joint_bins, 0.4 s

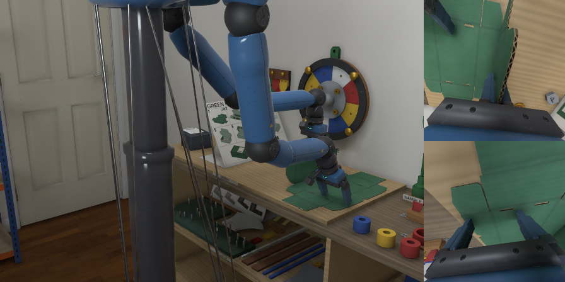R joints -12 5 78 -3 -60 6, 543 -121 37, 41 5 -91, -12 99 0, 94. L joints -15 33 59 0 -92 22, 604 75 134, 0 0 -100, -12 99 0, 6. Torso joints 784. Base. Camera -583 -1170 685, 48 83 -29, 86 -50 0

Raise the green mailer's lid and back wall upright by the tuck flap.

128 128 128 128 128 128 255 126 129 144 129 113 129 0 128 128 128 128
